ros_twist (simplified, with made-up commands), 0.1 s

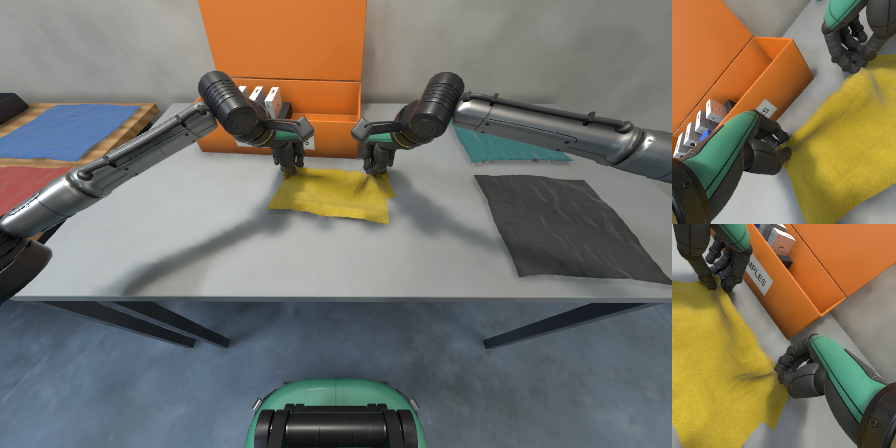R 599 -90 25, -1 -1 -100, 94 34 -1, 0, tips 15 49 121, 24 57 124, 4 55 124, -12 52 122, -28 55 109. L 605 99 27, 0 1 -100, -94 34 0, 0, tips 16 -47 121, 22 -58 125, 3 -53 124, -13 -51 122, -28 -53 109. Base. Head 0 38. Camera 197 0 369, 60 0 -80, 0 -100 0

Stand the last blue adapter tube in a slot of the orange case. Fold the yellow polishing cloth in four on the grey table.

right_twist: {linear: {x: 0.000, y: 0.000, z: 0.000}, angular: {x: 0.00, y: 0.00, z: 0.00}}
right_gripper: {position: 0.000}
right_thumb: {thumb_x: -0.015, thumb_y: -0.083, thumb_z: 0.050}
right_index: {index_x: 0.002, index_y: 0.045, index_z: 0.025}
right_middle: {middle_x: -0.004, middle_y: 0.037, middle_z: 0.013}
right_ring: {ring_x: 0.000, ring_y: 0.031, ring_z: 0.000}
right_little: {little_x: -0.001, little_y: 0.026, little_z: 0.000}
left_twist: {linear: {x: 0.000, y: 0.000, z: 0.000}, angular: {x: 0.00, y: 0.00, z: 0.00}}
left_gripper: {position: 0.000}
left_thumb: {thumb_x: -0.011, thumb_y: 0.084, thumb_z: 0.050}
left_index: {index_x: 0.001, index_y: -0.049, index_z: 0.023}
left_middle: {middle_x: 0.001, middle_y: -0.036, middle_z: 0.011}
left_ring: {ring_x: 0.000, ring_y: -0.031, ring_z: 0.000}
left_little: {little_x: 0.000, little_y: -0.030, little_z: 0.000}
cmd_vel: {linear: {x: 0.000, y: 0.000}, angular: {z: 0.00}}
head: {pan: 0.00, tilt: 0.00}
